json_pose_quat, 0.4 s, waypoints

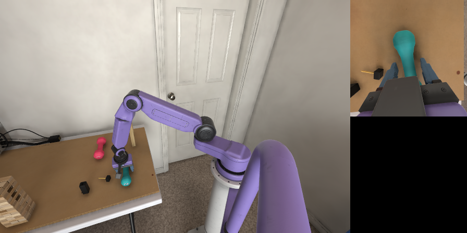R 522 99 32, 19 -19 -96, -71 -70 0, 62. Camera 21 460 701, 40 -77 -50, -89 -46 0
{"arm": {"position": [0.522, 0.099, 0.032], "rotation": [0.049, 0.915, -0.381, 0.124], "gripper": 0.062}}

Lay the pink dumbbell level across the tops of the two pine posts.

{"arm": {"position": [0.549, 0.097, 0.094], "rotation": [0.048, 0.926, -0.342, 0.150], "gripper": 0.094}}
